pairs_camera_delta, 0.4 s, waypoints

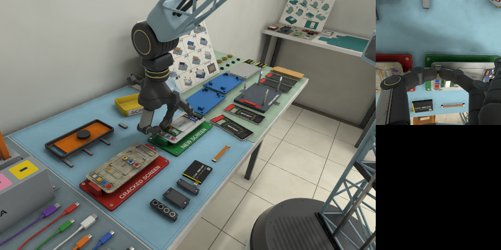R -83 14 759, -3 77 64, 57 -51 64, 3, tips 0 -15 158, 30 118 162, 0 11 160, -30 118 163. Camera 1285, 10 -82 -56

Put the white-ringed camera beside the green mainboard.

position x=+0 y=+0 z=+0 grip=+1 thumb thumb_x=+0 thumb_y=-1 thumb_z=+0 index index_x=+0 index_y=+0 index_z=+0 middle middle_x=+0 middle_y=+1 middle_z=+0 ring ring_x=+0 ring_y=+0 ring_z=+0
